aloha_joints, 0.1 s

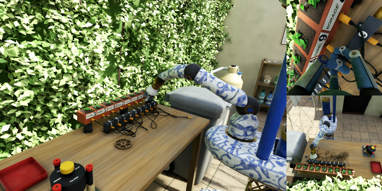R joints -23 59 -50 74 71 39 136, 769 -44 105, 56 -1 -83, -83 2 -56, 15, tips 0 29 102, 9 2 144, -8 3 144. Torso joints 485. Base. Camera -42 1042 602, 58 -75 -32, -78 -62 4
[-0.395, 1.036, -0.867, 1.285, 1.233, 0.684, 2.365, 0.10, 0.000, 0.029, 0.102, 0.009, 0.002, 0.144, -0.008, 0.003, 0.144, 0.485, 0.000, 0.000, 0.000]

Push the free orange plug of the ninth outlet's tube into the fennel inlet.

[-0.391, 1.042, -0.867, 1.273, 1.233, 0.685, 2.370, 0.09, 0.000, 0.029, 0.102, -0.008, -0.001, 0.135, 0.008, -0.001, 0.135, 0.485, 0.000, 0.000, 0.000]
